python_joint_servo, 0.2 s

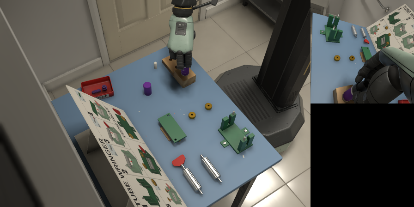R joints -8 10 102 25 -91 -45, 546 159 127, -6 -6 -100, 53 84 -8, 19, tips 20 34 148, 31 71 149, 8 73 149, -13 52 67. Torso joints 832. Base. Camera 900 868 1036, -17 -53 -83, -93 37 -4
arm.servo_j([-0.135, 0.170, 1.788, 0.433, -1.586, -0.780])
arm.gripper.move(0.019)
arm.move_thumb(0.020, 0.034, 0.148)
arm.move_index(0.031, 0.071, 0.149)
arm.move_middle(0.008, 0.073, 0.149)
arm.move_ring(-0.013, 0.052, 0.067)
torso.move(0.832)
base.move(0.000, 0.000, 0.000)

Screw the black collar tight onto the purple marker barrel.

arm.servo_j([-0.183, 0.107, 1.866, 0.267, -1.470, -0.451])
arm.gripper.move(0.004)
arm.move_thumb(0.022, 0.059, 0.140)
arm.move_index(0.029, 0.061, 0.145)
arm.move_middle(0.007, 0.065, 0.146)
